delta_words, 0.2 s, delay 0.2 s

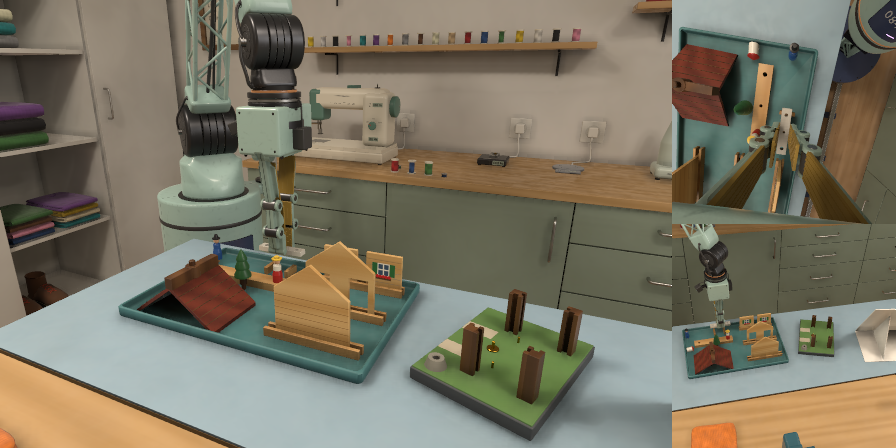R -102 306 806, 0 100 -1, 40 1 92, 17. Base. Camera 382, 0 32 95, 100 0 0

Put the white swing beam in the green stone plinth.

R right 48 up 63 near 42 tipaway 1 ccw 11 close 7 B500500500
